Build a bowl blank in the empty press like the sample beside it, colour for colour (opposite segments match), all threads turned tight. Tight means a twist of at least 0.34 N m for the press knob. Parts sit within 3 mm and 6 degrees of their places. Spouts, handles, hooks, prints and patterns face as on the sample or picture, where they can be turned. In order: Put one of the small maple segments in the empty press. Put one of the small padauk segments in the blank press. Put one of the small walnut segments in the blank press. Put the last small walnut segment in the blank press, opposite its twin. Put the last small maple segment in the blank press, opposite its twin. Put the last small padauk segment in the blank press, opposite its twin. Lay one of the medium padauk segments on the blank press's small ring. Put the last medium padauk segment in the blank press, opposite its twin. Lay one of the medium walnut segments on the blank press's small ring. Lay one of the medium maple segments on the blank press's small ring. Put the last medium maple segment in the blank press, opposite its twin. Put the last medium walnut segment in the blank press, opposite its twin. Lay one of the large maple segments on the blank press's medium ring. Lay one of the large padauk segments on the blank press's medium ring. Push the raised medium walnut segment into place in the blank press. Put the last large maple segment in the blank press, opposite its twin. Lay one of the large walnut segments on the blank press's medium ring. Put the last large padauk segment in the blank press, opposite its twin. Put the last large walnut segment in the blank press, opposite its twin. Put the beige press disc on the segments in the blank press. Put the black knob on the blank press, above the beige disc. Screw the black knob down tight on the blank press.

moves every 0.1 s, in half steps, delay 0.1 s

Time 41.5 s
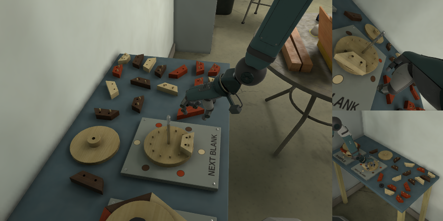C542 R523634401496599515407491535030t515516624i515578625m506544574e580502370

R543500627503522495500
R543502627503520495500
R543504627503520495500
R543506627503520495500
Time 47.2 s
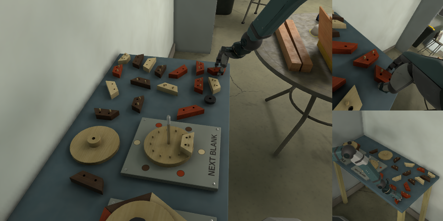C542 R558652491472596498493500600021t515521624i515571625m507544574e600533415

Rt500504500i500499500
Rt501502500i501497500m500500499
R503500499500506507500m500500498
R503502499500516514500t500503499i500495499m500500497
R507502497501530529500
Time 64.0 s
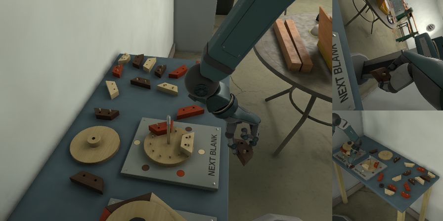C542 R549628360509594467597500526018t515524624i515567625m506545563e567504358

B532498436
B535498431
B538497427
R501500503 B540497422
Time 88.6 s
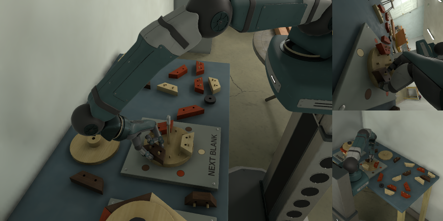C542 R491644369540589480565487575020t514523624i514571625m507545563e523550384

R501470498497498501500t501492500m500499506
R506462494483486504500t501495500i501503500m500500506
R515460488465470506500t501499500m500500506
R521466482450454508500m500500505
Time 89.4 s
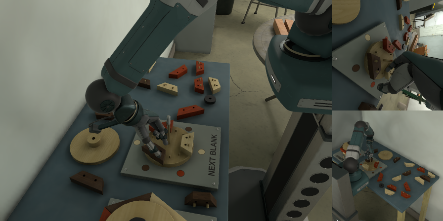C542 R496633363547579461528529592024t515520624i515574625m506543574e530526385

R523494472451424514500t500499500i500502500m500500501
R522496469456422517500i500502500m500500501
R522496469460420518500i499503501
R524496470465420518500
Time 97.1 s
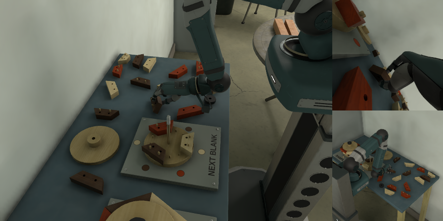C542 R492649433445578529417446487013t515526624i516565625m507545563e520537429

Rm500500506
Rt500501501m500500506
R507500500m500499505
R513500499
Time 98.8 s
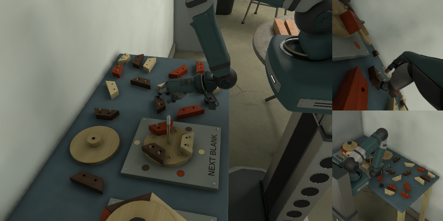C542 R497645432449581529414450488018t515524625i516570625m507543574e521534429

R491466504495500463500t500491500i500509500
R491478504497500467500
R483494504496498457500
R478504505494498446500
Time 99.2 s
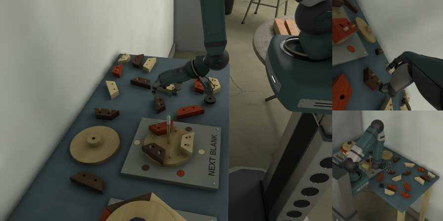C542 R496640433470592526405472489030t515516625i516578625m507543574e532512427

R482514503496498455500
R490520501497498472500
R496516500498500485500
R500506500499500494500
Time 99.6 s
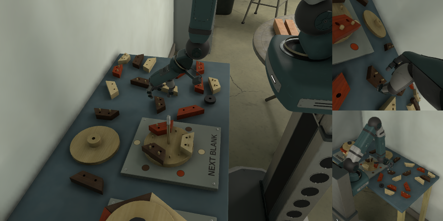C542 R494643434496597522401499488031t515515625i516578625m507543574e538505426

R500500500
hold
hold
hold
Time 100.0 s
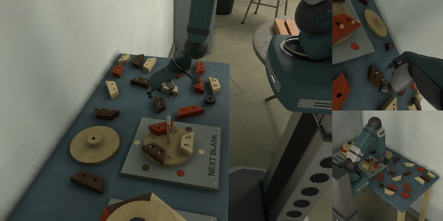C542 R494644434497597522401500488031t515515625i516578625m507543574e538505426

R500512500502498501500
R500526500503496499500t500507500i500495500
R500534500503496499500
R500532500t500506500
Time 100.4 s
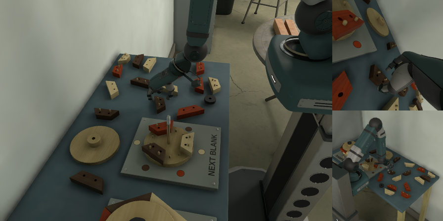C542 R494647434497597523401500486026t515519625i516576625m507543574e536507427

R502526501t500505500i500495500
R502518501t500505500
R500510500t500505500i500496500
Rt500502499i500498500
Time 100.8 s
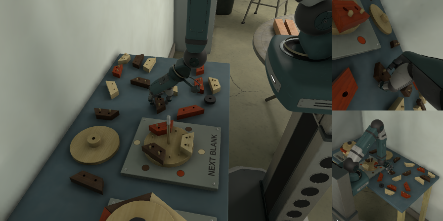C542 R494652434497597524401500486018t515524625i516572625m507543574e532512427

Rt500502499m500500498
hold
R501502498504494500500m500500497
R501502498511486502500
R502502497520476506500
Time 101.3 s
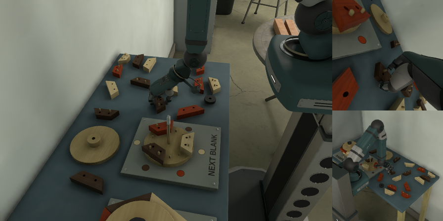C542 R494652434496597525401500485019t515524624i516571626m507543572e532513427

R503502495528466508500
R506502494533462511500
R506504494532464513500
R505502496526474512500
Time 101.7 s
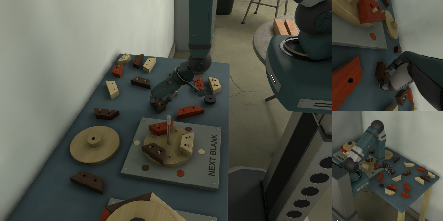C542 R494652433484590540407500464018t515524624i515572626m507543571e530515426

R501502498516484508500
R500502500508492505500
hold
hold
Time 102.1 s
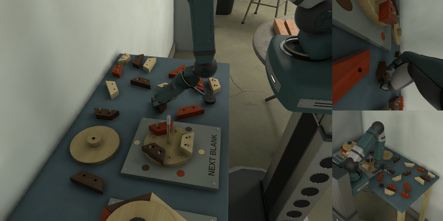C542 R494652433472583549413500451018t515524624i515572626m507543571e528519425

Rt500504499i500495499
Rt501512497i501487497m500500499
Rt502521494i503479494m500500497
R500498500t502525492i503475492m500500497
R501486498498502499500m500500497
R502472497493504496500t502525492i503475492m500500497
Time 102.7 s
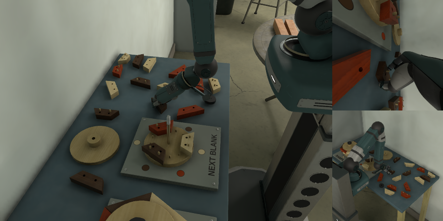C542 R494652433472583549413500451016t515526624i515570625m507543568e528519425

R503452492481516488500m500500497
R502440485466530479500
R505440477454544471500m500501498
R506450473450556466500
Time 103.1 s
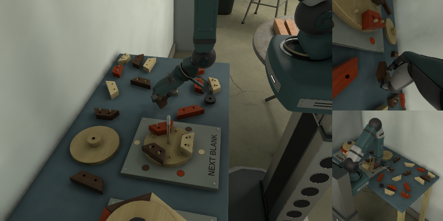C542 R495644431484590540408501461016t515526624i514569625m507543565e536507424

R506462473453562463500
R507472471456566460500
R509478470462568459500
R509484470467570458500
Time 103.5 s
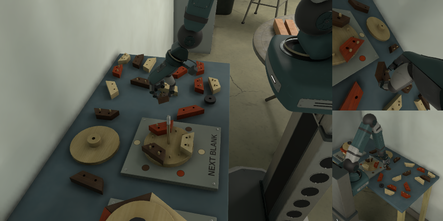C542 R498636424519598506402519500016t515526624i514569625m507544564e547496421

R511488471475572458500
R512490470479574458500
R513492468487576456500
R516496467493576455500
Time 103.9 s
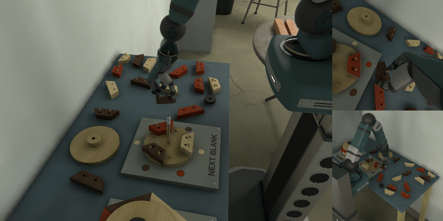C542 R501632417540587471423549540016t515526624i514569625m507544564e547496420

R516498467500574455500
R517498466508574453500
R516498463517572454500
R517500461525570454500
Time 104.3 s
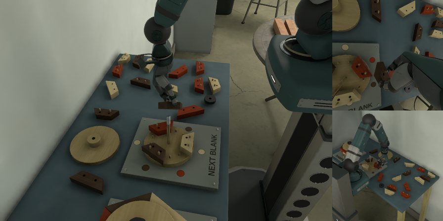C542 R504631409543573447473567570016t515526624i514569625m507544564e542500417

R517502461533566455500
R517504461541562455500
R517508459548556457500
R516510460554548461500
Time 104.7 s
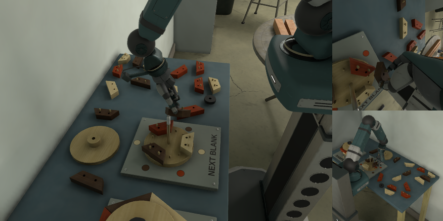C542 R508631400540572443531548582016t515526624i514569625m507544564e535508410

R514514466549538467500
R510516473544528476500
R506516483530518486500t501525492m500501499
R504516493517510492500
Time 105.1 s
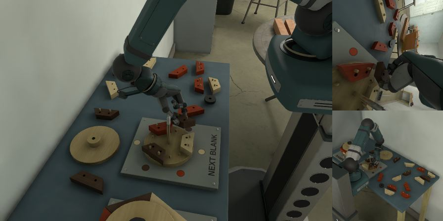C542 R510634393543580459561508579016t515526624i514569625m507544564e528519401

R503510499
hold
hold
R498498503502502501500
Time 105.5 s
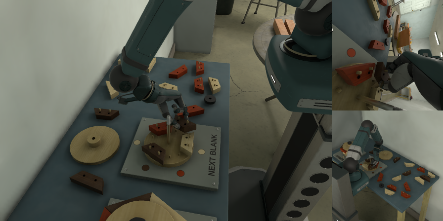C542 R511636392545581463565499576017t514526624i514569625m507545563e526523399

R495498504505506503500
R494504501
R497510498
R496514495
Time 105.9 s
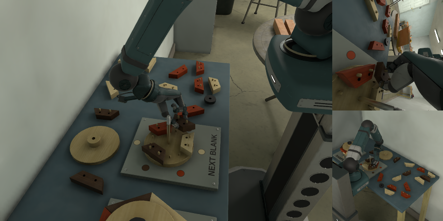C542 R510637392542583464567499575017t514526624i514569625m507545563e526523400

R494514494502500501500
R494514494
R498512496
R498514499
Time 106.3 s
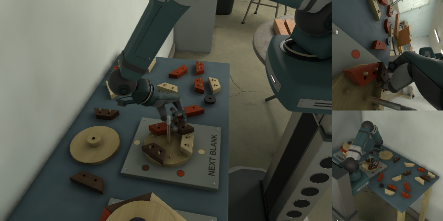C542 R509639391542583465566498575017t514526624i514570625m507545563e525526399

R498516499
R500518500
R500522500
R498522499
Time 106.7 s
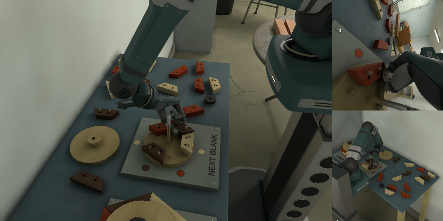C542 R509642391542583465566498575016t512526624i514570625m507545563e524528398

R498516499
hold
hold
R500504500t506519495i503481495
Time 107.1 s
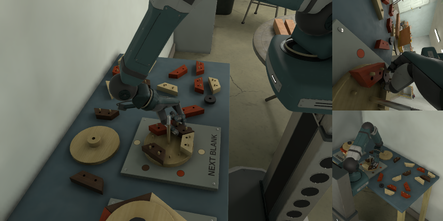C542 R509643391542583465567498575016t509527623i514570625m507545563e524529398

R501498498t502506499i501493499
R499496497t500499500i500501500
R499494497t500497500i500503500
R501484498t499495500i500504500
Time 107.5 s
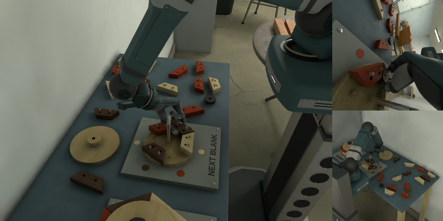C542 R509643391542584465567498575018t510525624i514571626m507545563e524528398

R499470502t503491500i501507499m500499505
R493458519492500505500t504493501i501505500m500498507
R482456543482500510500t504496501i500502500m500498507
R469468575471500519500t503499500i500499500m500500506
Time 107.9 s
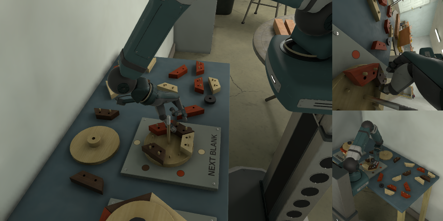C542 R508637392541583463567500575029t512518624i515578625m507544567e526524400

R459484602466498528500t502500500m500500504
R452496616465494537500m500500503
R448498623469490542500
R446500622474484545500
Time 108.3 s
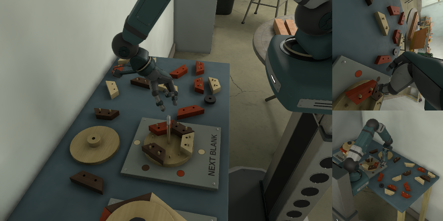C542 R500633412526579444563530572029t515516624i515577625m507543573e530515417

R446502622480480546500
R443502620487474546500
R441502619494470546500
R442504617502466546500
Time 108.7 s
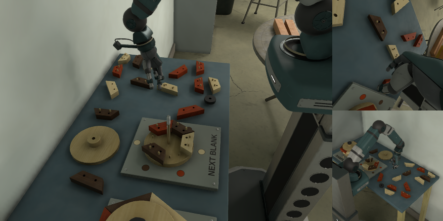C542 R488633438511575435538558572029t515516624i515577625m507543574e534512434

R441506619507464545500t500495500i500504500
R441506619512460541500
R440506621518458540500
R440508621524456537500
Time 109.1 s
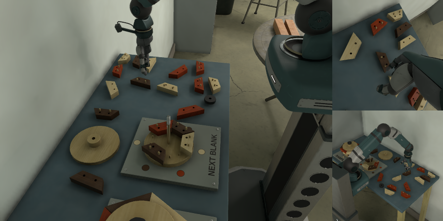C542 R476634463504579439499561579034t515513624i515580625m507543574e537514445

R441508619528456534500
R442510617535456531500
R442514617538456529500
R443516616542456524500
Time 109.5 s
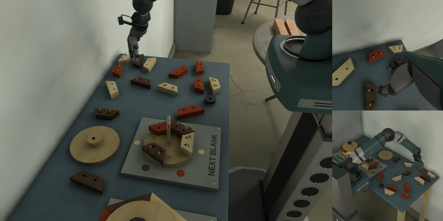C542 R464635489501590456460541582035t514512624i515581625m507543574e537521454

R446520610544458521500
R454524594540466516500
R464526572533474511500
R475524546523482508500
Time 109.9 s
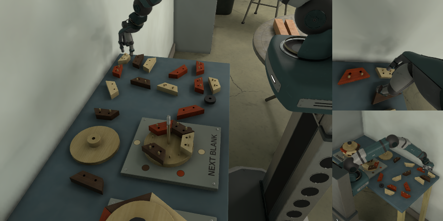C542 R454639513496598483433511574036t514512624i515581625m507543574e535533462

R485520524513490506500
R495512508
R499506502502500501500
hold
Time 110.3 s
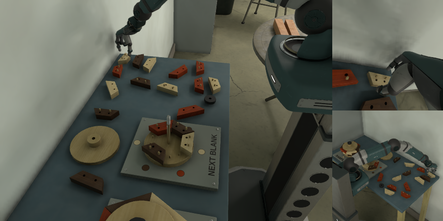C542 R450643520494600493427500568036t514512624i515581625m507543574e534539464

hold
R498512499
R498526499t500506500i500495500
R500534500
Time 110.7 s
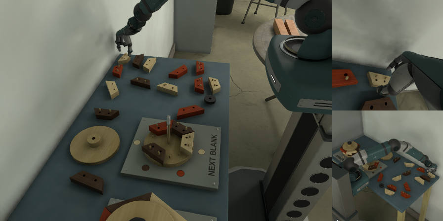C542 R450644520494600493427500568036t514512624i515581625m507543574e534540464

R500532500t500506500i500495500
R500526500t500504500i500496500
R500520500t500504500i500496500
R500510500t500504500i500496500
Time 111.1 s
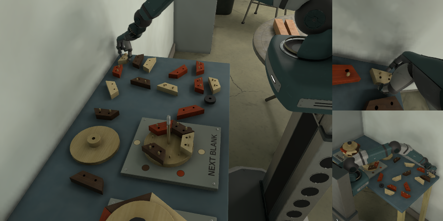C542 R450651520494600493427500568026t515518624i515575625m507543574e533545465

Rt500504500i500496500
Rt501500500i501499500
Rt501501500i501499500m500500499
R502502501498506503500t500503500i500497500m500500498
